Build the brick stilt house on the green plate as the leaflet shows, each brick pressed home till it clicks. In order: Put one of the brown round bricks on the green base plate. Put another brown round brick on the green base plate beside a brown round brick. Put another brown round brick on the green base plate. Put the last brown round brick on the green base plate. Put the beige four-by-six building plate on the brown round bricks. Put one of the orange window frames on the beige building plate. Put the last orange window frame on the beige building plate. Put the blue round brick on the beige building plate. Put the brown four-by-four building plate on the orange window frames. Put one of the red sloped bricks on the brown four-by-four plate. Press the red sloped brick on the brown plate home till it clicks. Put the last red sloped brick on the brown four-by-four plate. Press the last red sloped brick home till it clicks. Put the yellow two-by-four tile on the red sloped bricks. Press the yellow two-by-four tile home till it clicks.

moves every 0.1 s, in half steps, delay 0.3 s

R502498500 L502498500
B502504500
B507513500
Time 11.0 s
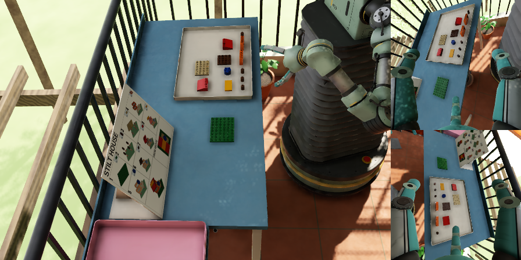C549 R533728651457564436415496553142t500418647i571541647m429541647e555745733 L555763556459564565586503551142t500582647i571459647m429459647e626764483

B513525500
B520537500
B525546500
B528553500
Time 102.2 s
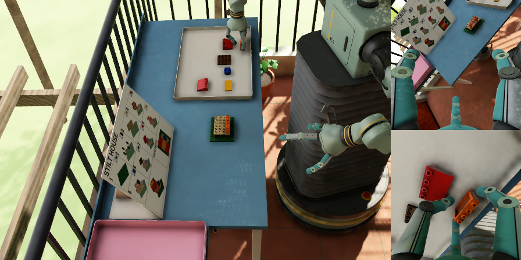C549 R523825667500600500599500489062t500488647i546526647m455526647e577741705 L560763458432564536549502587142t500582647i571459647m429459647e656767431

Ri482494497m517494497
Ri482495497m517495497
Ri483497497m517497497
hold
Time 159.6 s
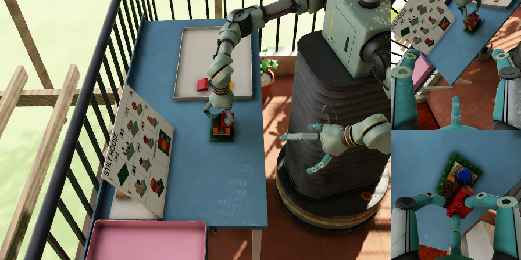C549 R500809533500600500600500493041t500469632i524514630m477514630e521750600 L560763458432564536549502587142t500582647i571459647m429459647e656767431

R505472505i510506506
R505468505
R504470503i500498498m503497497
R504480503i495495494m507496495
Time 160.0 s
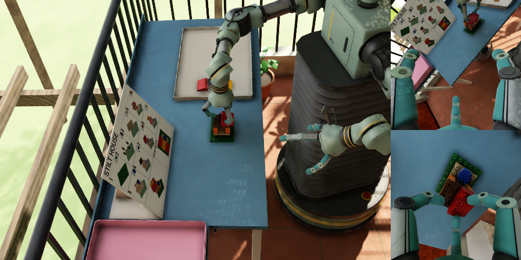C549 R500807533500600500600500493055t500469632i531520638m467520638e521748601 L560763458432564536549502587142t500582647i571459647m429459647e656767431

R502490502m507496495
Ri496497496
hold
hold
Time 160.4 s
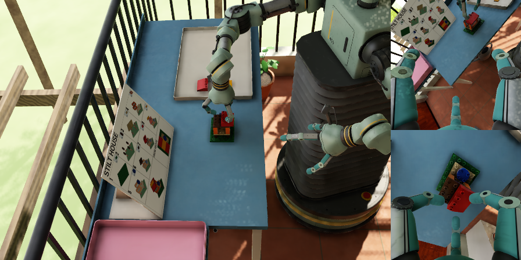C549 R500804533500600500600500493049t500469632i529517634m471517634e521745601 L560763458432564536549502587142t500582647i571459647m429459647e656767431

hold
hold
R499484510t500497506i508505510m492504510
R495472524t500486514i514508514m486508514
R483472556t500478513i515508510m485508510
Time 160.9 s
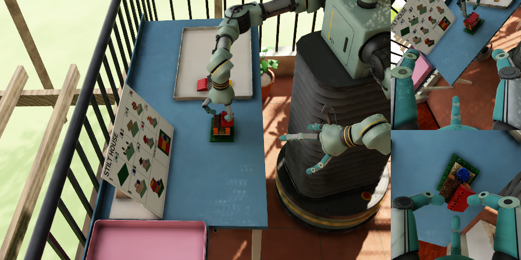C549 R500804533500600500600500493047t500468632i527516633m473516633e521745601 L560763458432564536549502587142t500582647i571459647m429459647e656767431

R472482589500498500500i513507505m487507505
R463492616
R459496630
R456498635500498500500
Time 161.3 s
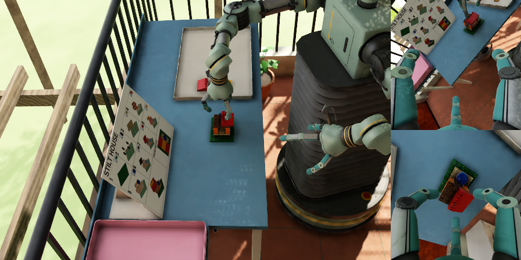C549 R498800540500600500600500493083t500449647i542524645m458524645e519743608 L560763458432564536549502587142t500582647i571459647m429459647e656767431

R456498637
R456498637500496500500
R456498637
R458498638e518498595
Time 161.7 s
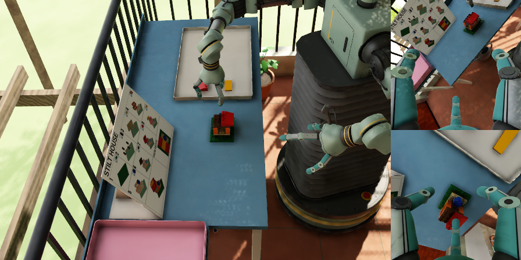C549 R491800562500600500600500494092t500446647i547527646m453527646e519742627 L560763458432564536549502587142t500582647i571459647m429459647e656768431

R458500636500498500500e521504587
R459506630500498500500e522508578
R463516616e522506565
R472534591500498500500
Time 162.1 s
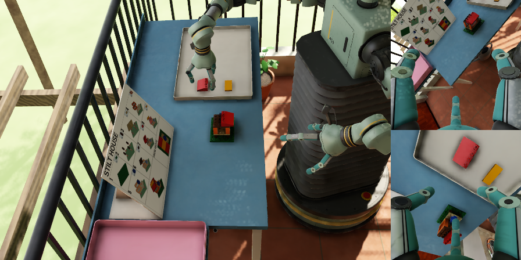C549 R483800584500600500600500496092t500446647i547527646m453527646e521741644 L560763458432564536549502587142t500582647i571459647m429459647e656768431

R482550564
R489562537
R496566518
R499560508
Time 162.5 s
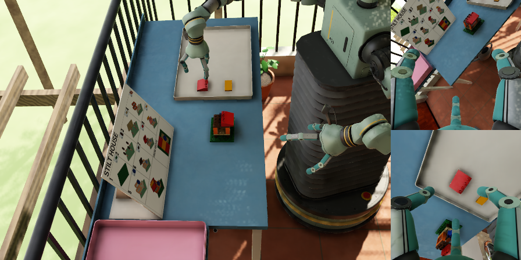C549 R478805601500600500600500497092t500446647i547527646m453527646e525743653 L560763458432564536549502587142t500582647i571459647m429459647e656768431

R502548502
R502532500
R502518500
hold
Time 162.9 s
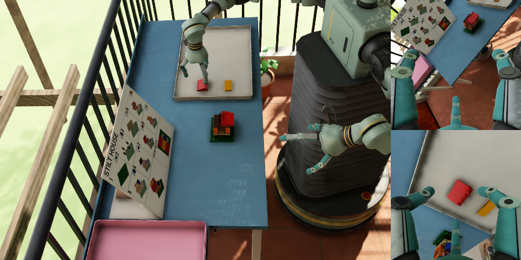C549 R477815603500600500600500497092t500446647i547527646m453527646e525749654 L560763458432564536549502587142t500582647i571459647m429459647e656768431

R502502502
R502500502
hold
hold
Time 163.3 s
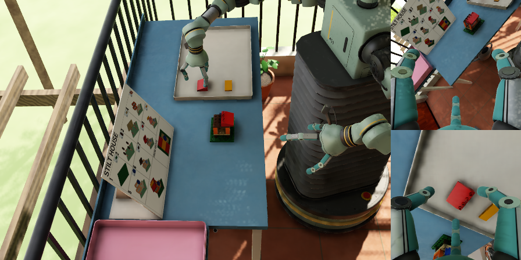C549 R477818603500600500600500497092t500446647i547527646m453527646e526750653 L560763458432564536549502587142t500582647i571459647m429459647e656768431

hold
R500510502
R498522502
R498532500
R498534500
R500532502
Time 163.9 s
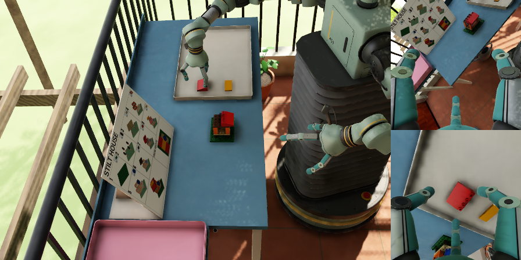C549 R477819603500600500600500497092t500446647i547527646m453527646e526750653 L560763458432564536549502587142t500582647i571459647m429459647e656768431

R502530502
R502520502
hold
hold
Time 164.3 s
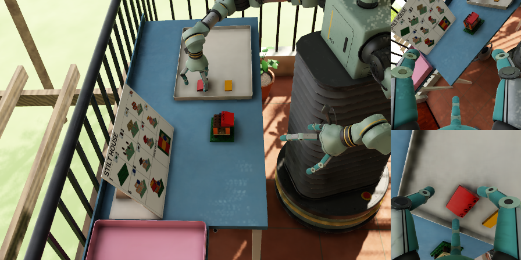C549 R476825603500600500600500497092t500446647i547527646m453527646e526754652 L560763458432564536549502587142t500582647i571459647m429459647e656768431

hold
hold
Ri485491500m516491500
hold
Ri485492500m515491500
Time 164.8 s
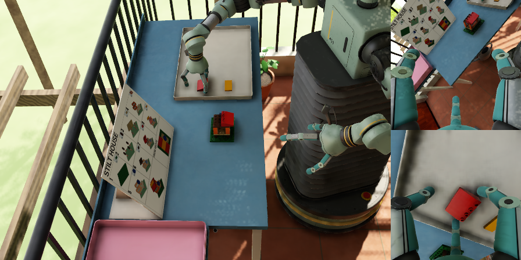C549 R476827603500600500600500497092t500446647i547527646m453527646e526755651 L560763458432564536549502587142t500582647i571459647m429459647e656768431

Ri487494500m512494500
Ri484495499m516494498
hold
Rm516497498
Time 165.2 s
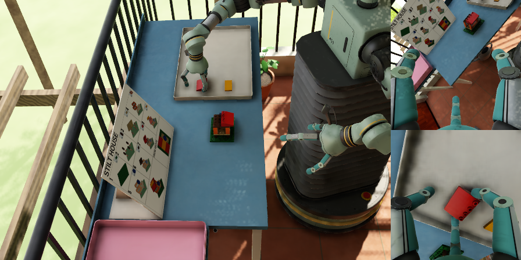C549 R476827603500600500600500497076t500446647i538519647m463519647e526755651 L560763458432564536549502587142t500582647i571459647m429459647e656768431

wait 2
R502482502
R502458502
R502424502
R502396500
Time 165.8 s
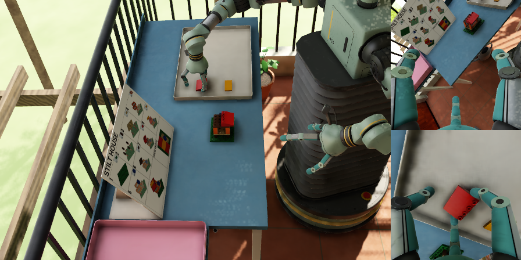C549 R476827603500600500600500497075t500446647i537518648m463517648e526755651 L560763458432564536549502587142t500582647i571459647m429459647e656768431

R503378490
R508376473
R516400438
R523432404500502498500
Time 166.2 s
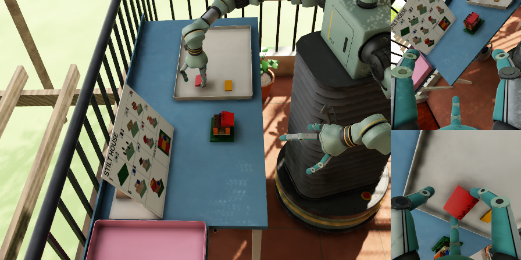C549 R476815603500600500600500497075t500446647i538518648m463517648e525747653 L560763458432564536549502587142t500582647i571459647m429459647e656768431

R528464379
R530482367
R532490363
R532492363
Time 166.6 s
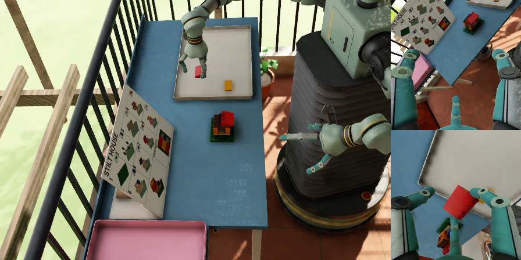C549 R478800592500600500600500497075t500446647i538518648m463517648e522739645 L560763458432564536549502587142t500582647i571459647m429459647e656768431

R532492363
R532492365500502500500e494510374
R532492365e501508369
R532494367
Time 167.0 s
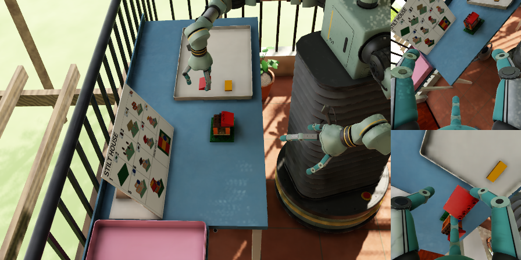C549 R483798569501600500600499496075t500446647i538518648m463517648e518739627 L560763458432564536549502587142t500582647i571459647m429459647e656768431

R528496377
R526502394
R517516430
R511526463
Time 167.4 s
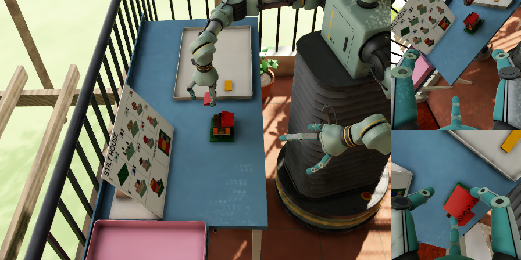C549 R487797549501600501600499495075t500446647i538518648m463517648e519740612 L560763458432564536549502587142t500582647i571459647m429459647e656767431

R506524489
hold
hold
hold
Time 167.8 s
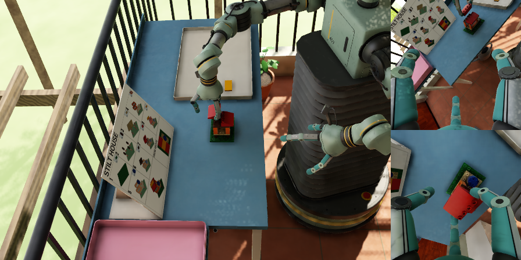C549 R491800534501600501600499495075t500446647i538518648m463517648e521741597 L560763458432564536549502587142t500582647i571459647m429459647e656767431

hold
hold
hold
hold
hold
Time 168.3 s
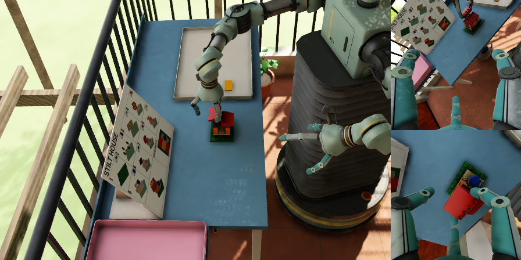C549 R491801534501600501600499495075t500446647i538518648m463517648e521742597 L560763458432564536549502587142t500582647i571459647m429459647e656767431

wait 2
R500508502
R497520504500502498500
R499530504
R502530502
R504524501
R504514503
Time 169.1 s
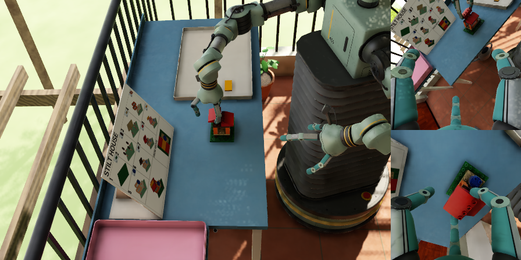C549 R490803534501600501600499495075t500446647i538518648m463517648e521743597 L560763458432564536549502587142t500582647i571459647m429459647e656767431

R504506503
hold
hold
hold
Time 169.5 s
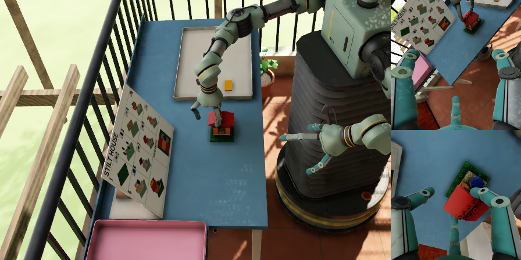C549 R490807534502600501600498494075t500446647i538518648m463517648e522746596 L560763458432564536549502587142t500582647i571459647m429459647e656767431

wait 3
R502502502
R502504502
hold
hold
Ri509505500m490506500
Ri516509499m482510499
Ri519511499m481511499
Ri511507499m489508499
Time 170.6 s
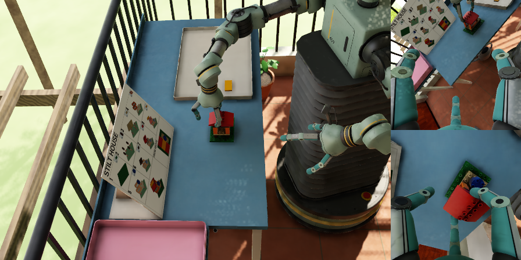C549 R490808534502600501600498494075t500446647i538518648m463517648e522746596 L560763458432564536549502587142t500582647i571459647m429459647e656767431

Ri498502499m502502499
Ri492499499m507499499
Rm507498499
Ri496499500
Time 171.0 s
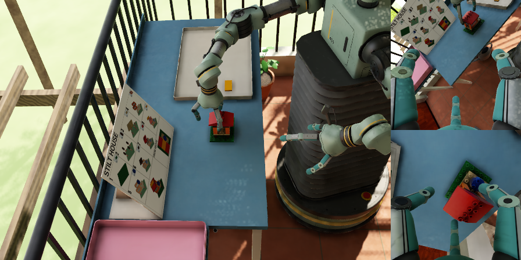C549 R490809534502600501600498494101t500446647i554527648m446528648e522746596 L560763458432564536549502587142t500582647i571459647m429459647e656767431

Rm502500500
Ri499500500
Rm501500500
hold
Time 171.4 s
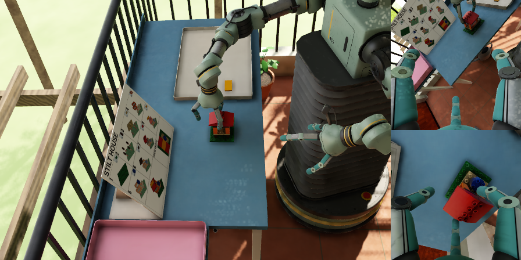C549 R490809534502600501600498494091t500446647i546526647m454526647e522746596 L560763458432564536549502587142t500582647i571459647m429459647e656767431

hold
R501482504t500508500i493496500m507496500
R501464504t500512498i490494496m510494496
R501452504t500512497i490494495m510494495
R504454503t500511492i490494490m510494490
R504466503t500511490i489494489m511494489
Rt500511489i491495491m509495491
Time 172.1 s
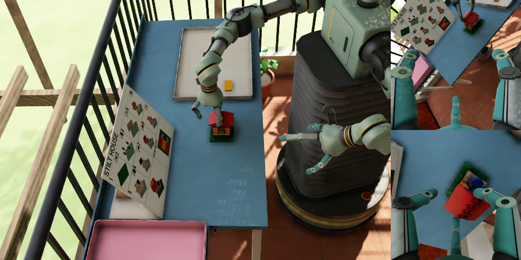C549 R490805534502600501600499494070t500456645i537521644m463521644e522744597 L560763458432564536549502587142t500582647i571459647m429459647e656767431

Rt500510496i494497499m506497499
Rt500496503i500500498m501500498
Rt500496501i499500499m501500499
R502496502t500497497
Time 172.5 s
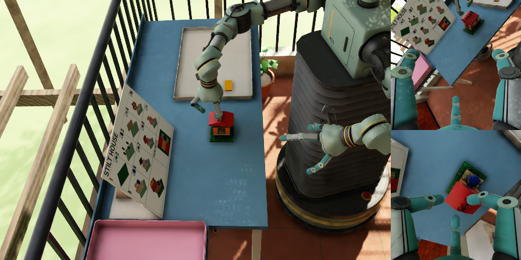C549 R491801534502600501600498494044t500470634i526515634m474515634e521741597 L560763458432564536549502587142t500582647i571459647m429459647e656767431

Rt500505495
Rt500507497i491495496m508495496
R504502503t500503499i500499500m500499500
R508512503498500502500t500502498i495497497m505497497
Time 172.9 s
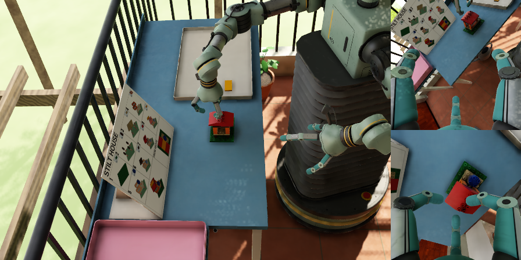C549 R490801534502600501600498494045t500468633i525515633m475515633e521741597 L560763458432564536549502587142t500582647i571459647m429459647e656767431

R510522501497502504500t500499500i504502501m496502501
R512526502497504504500i503502501m497502501
R510526501
R508524503
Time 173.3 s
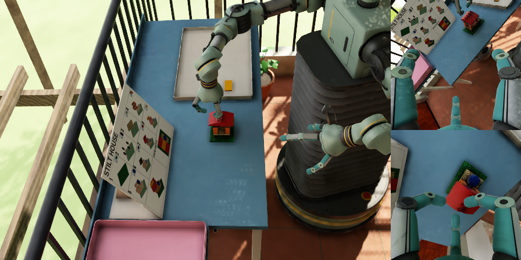C549 R491802534501600500600499494036t500472631i521512631m479512631e521743598 L560763458432564536549502587142t500582647i571459647m429459647e656767431

R504520503
R502518502
R502518502
R502522502
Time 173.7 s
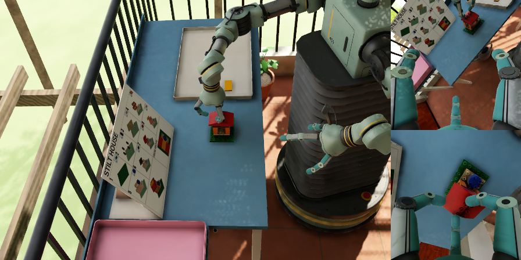C549 R492806534500600500600500492042t500471632i525514632m475514632e521745599 L560763458432564536549502587142t500582647i571459647m429459647e656767431

R501526504
R501530504i501501502m499501502
R501532504i501501503m498501503
Ri501502504m498501504
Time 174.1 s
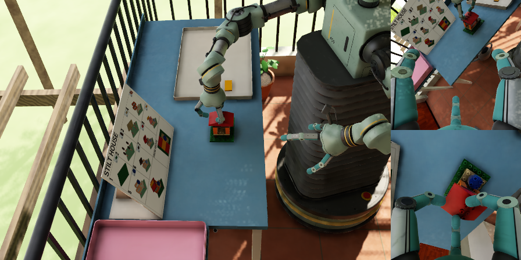C549 R492808534500600499600500493041t500471632i525514630m476514631e521746598 L561763458432564536549502587142t500582647i571459647m429459647e656767431

Ri501502505m498502505
Ri502503506
Ri503504507m497503506
Rm497503506
